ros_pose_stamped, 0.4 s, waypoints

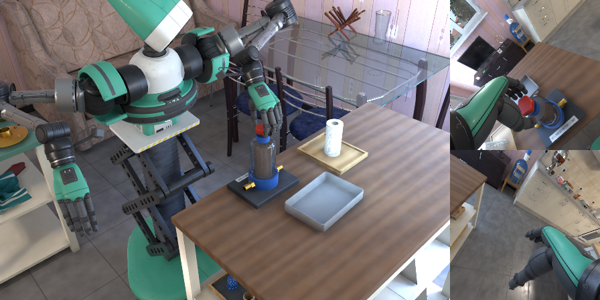R 370 -449 211, 0 1 -100, 97 -25 0, 96, tips 15 -12 123, 21 106 124, 4 106 125, -13 107 122, -28 104 102. L 418 123 233, 0 0 -100, -98 22 0, 55, tips 15 -12 124, 22 -82 126, 4 -82 126, -13 -82 122, -27 -84 110. Base. Camera 1259 -701 968, -64 52 -57, 65 76 -5
right_pose: {position: {x: 0.3697, y: -0.4486, z: 0.2108}, orientation: {x: -0.789, y: -0.614, z: -0.003, w: 0.002}}
right_gripper: {position: 0.0960}
right_thumb: {thumb_x: 0.0150, thumb_y: -0.0121, thumb_z: 0.1231}
right_index: {index_x: 0.0211, index_y: 0.1057, index_z: 0.1242}
right_middle: {middle_x: 0.0040, middle_y: 0.1063, middle_z: 0.1253}
right_ring: {ring_x: -0.0125, ring_y: 0.1067, ring_z: 0.1216}
right_little: {little_x: -0.0281, little_y: 0.1044, little_z: 0.1022}
left_pose: {position: {x: 0.4176, y: 0.1231, z: 0.2329}, orientation: {x: 0.625, y: -0.780, z: -0.003, w: 0.000}}
left_gripper: {position: 0.0550}
left_thumb: {thumb_x: 0.0151, thumb_y: -0.0118, thumb_z: 0.1242}
left_index: {index_x: 0.0215, index_y: -0.0817, index_z: 0.1256}
left_middle: {middle_x: 0.0036, middle_y: -0.0819, middle_z: 0.1257}
left_ring: {ring_x: -0.0126, ring_y: -0.0819, ring_z: 0.1220}
left_little: {little_x: -0.0275, little_y: -0.0839, little_z: 0.1096}
base: {forward: 0.0000, left: 0.0000, turn_left: 0.000}

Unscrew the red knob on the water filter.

right_pose: {position: {x: 0.3697, y: -0.4490, z: 0.2105}, orientation: {x: -0.789, y: -0.614, z: -0.003, w: 0.002}}
right_thumb: {thumb_x: 0.0149, thumb_y: -0.0120, thumb_z: 0.1231}
left_pose: {position: {x: 0.4166, y: 0.1250, z: 0.2329}, orientation: {x: 0.284, y: -0.959, z: -0.001, w: 0.001}}
left_gripper: {position: 0.0547}
left_thumb: {thumb_x: 0.0153, thumb_y: -0.0116, thumb_z: 0.1241}
left_index: {index_x: 0.0215, index_y: -0.0824, index_z: 0.1256}
left_middle: {middle_x: 0.0036, middle_y: -0.0824, middle_z: 0.1257}
left_ring: {ring_x: -0.0126, ring_y: -0.0814, ring_z: 0.1220}
left_little: {little_x: -0.0275, little_y: -0.0834, little_z: 0.1096}
base: {forward: -0.0001, left: 0.0000, turn_left: 0.000}
